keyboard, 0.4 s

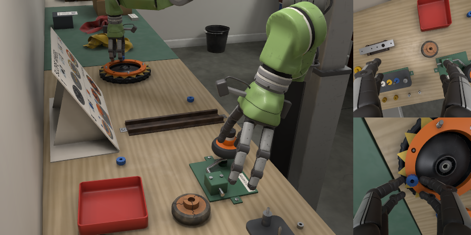R -250 564 1583, 1 100 0, -3 0 -100, 31, tips 19 -23 146, 18 23 147, -18 24 146, -18 -23 147. L 118 407 590, -31 95 -8, -2 8 100, 126, tips 18 74 147, 18 -74 147, -18 -74 147, -18 74 147. Base. Camera 1438, 1 48 88, 100 -1 0

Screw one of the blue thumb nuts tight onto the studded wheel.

R> d5 s12 q44
